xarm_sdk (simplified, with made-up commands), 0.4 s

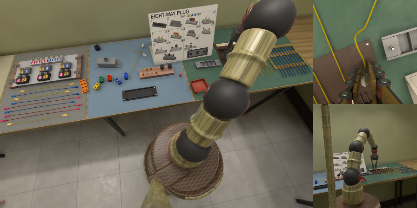R 401 -583 51, 0 0 -100, 58 82 0, 15. Base. Camera 29 155 737, 37 -20 -91, -47 -88 0
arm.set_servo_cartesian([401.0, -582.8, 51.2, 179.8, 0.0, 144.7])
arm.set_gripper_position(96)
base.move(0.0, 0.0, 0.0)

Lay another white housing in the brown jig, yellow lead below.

arm.set_servo_cartesian([410.4, -588.9, 28.0, 179.8, 0.3, 144.8])
arm.set_gripper_position(72)
base.move(0.1, 0.2, 0.0)
